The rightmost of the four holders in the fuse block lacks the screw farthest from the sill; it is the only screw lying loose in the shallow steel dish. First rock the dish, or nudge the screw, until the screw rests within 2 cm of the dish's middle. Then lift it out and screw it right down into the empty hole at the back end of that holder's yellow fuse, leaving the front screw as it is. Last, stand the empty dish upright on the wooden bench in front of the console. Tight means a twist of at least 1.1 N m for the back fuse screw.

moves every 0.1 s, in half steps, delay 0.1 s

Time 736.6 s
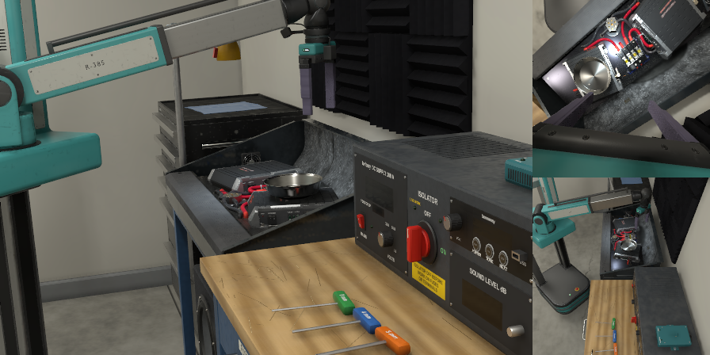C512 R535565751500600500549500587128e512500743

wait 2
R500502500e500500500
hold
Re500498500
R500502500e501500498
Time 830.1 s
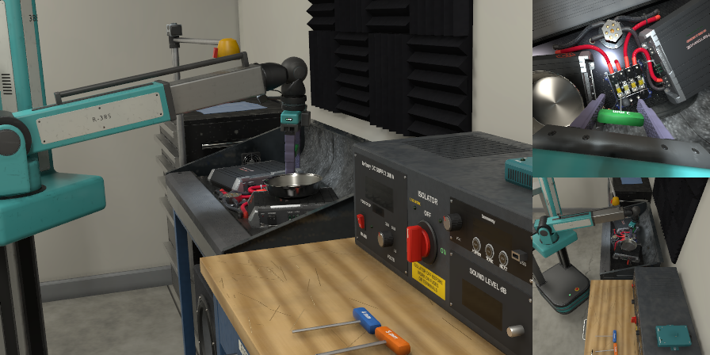C512 R516608766495599509520492598075e497541750

hold
hold
R500498500
hold
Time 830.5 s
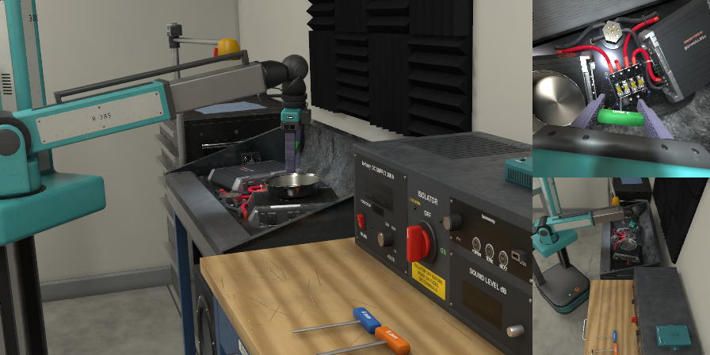C512 R516606765495599511520491598075e497540749

hold
hold
R502488501515506505500
R504472499529514509500
R503440482528540511500
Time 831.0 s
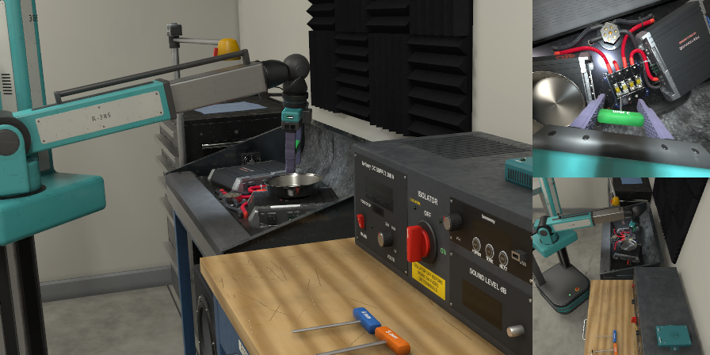C512 R517605765493598517523485596075e498540747

R501416463521566513500
R495412437517582512500
R490426413517586512500
R487452393520576509500
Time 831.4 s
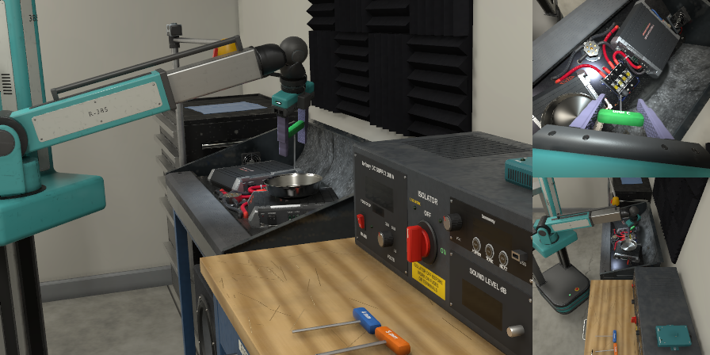C512 R517588756499594535567475570075e496530728

R489478383522562505500
R488496379522548505500
R488502377520540504500
R491506376515536505500
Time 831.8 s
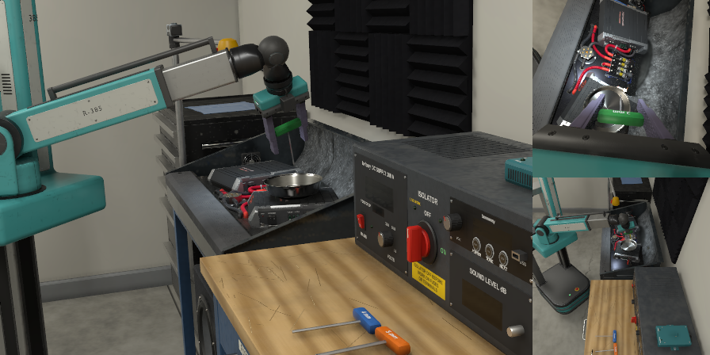C512 R514584731512587548590470531075e483528700

R491506376513532504500
R491508376513530506500
R492508374513530506500
R493508374513530506500
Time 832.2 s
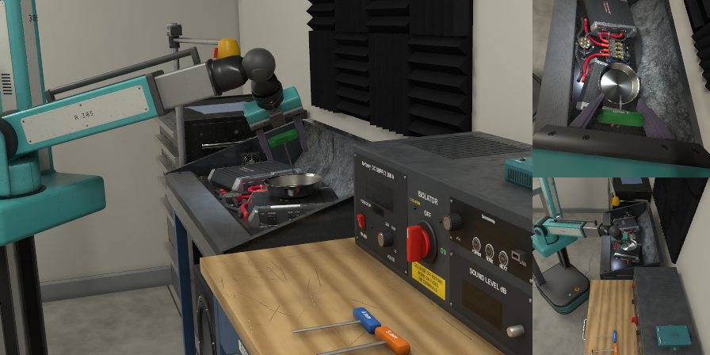C512 R513585704521582553596472505075e474533673

R493510374513530506500
R493512374515532505500
R493512374517532505500
R493512374517534505500
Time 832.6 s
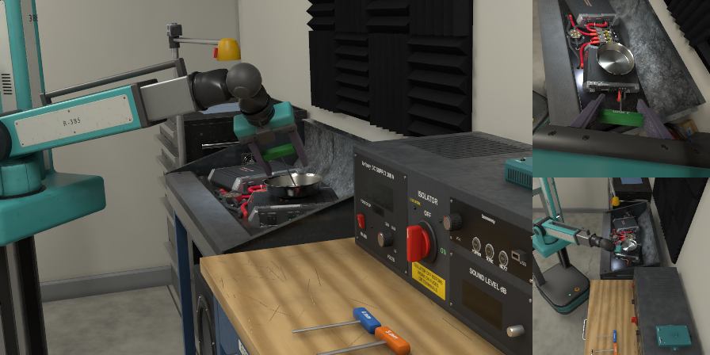C512 R512587677531577556595477480075e468538649

R493516374519536506500
R493518374522536505500
R495520375524538503500
R497522377527538500500
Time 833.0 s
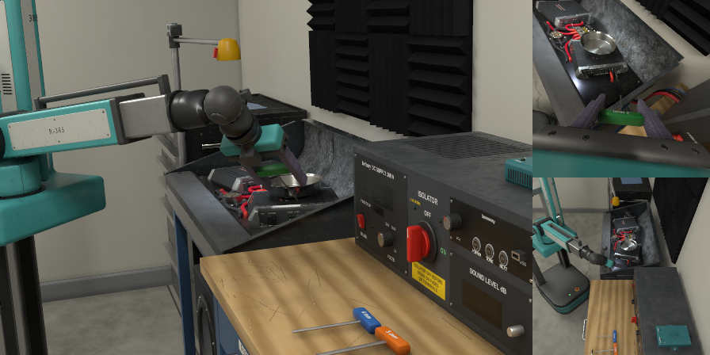C512 R510591650543569558587486453075e460545625

R494526379528536498500
R495528377529534494500
R495530377528532492500
R495532377524528484500
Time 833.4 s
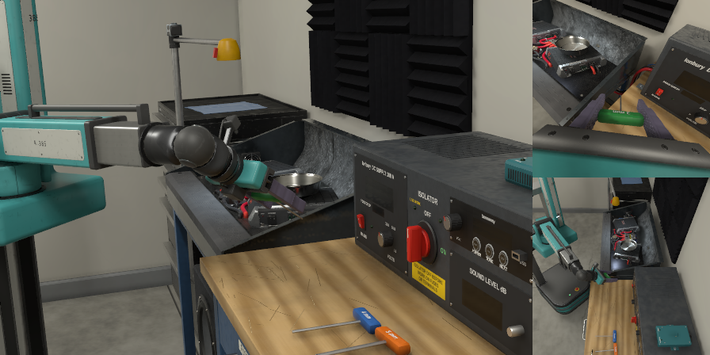C512 R510596624559555559572497430075e451557602

R494534381520524477500
R494536381510518468500
R494538379502514461500
R493534376498514460500
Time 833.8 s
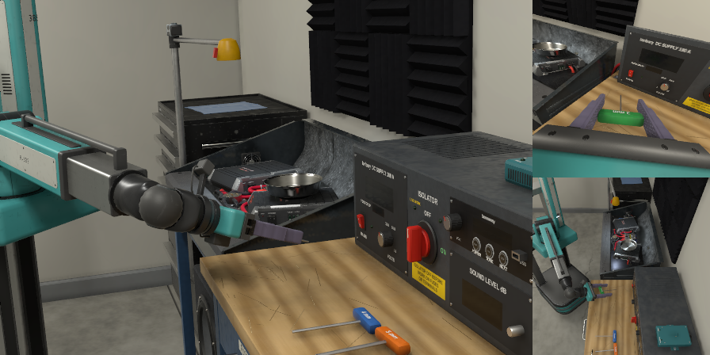C512 R509604598577534554559494420075e440575582

R493530376499514462500
R494520379509516471500
R495516381521516481500
R496518398528514492500
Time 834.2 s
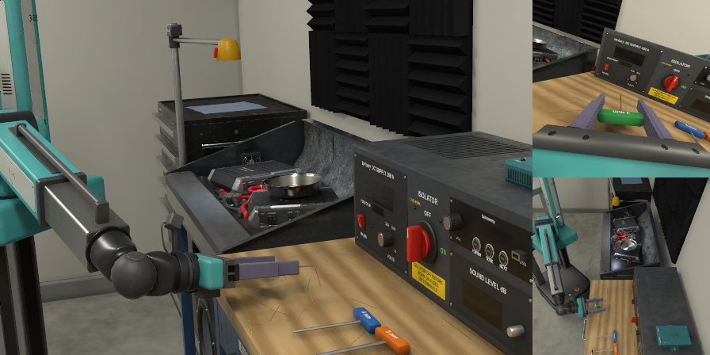C512 R508609572588512546547485413075e433594562

R496524419528510498500
R499528451521506500500
R500530475512502502500
R500522492
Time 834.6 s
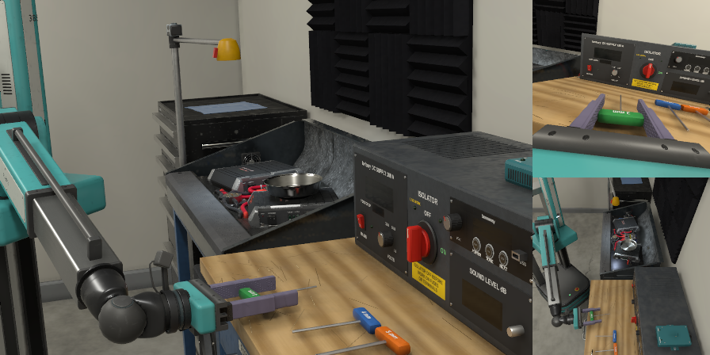C512 R507615557591502542542499409075e431606549

R500512500
R499506502
hold
hold
R500506500498500499525
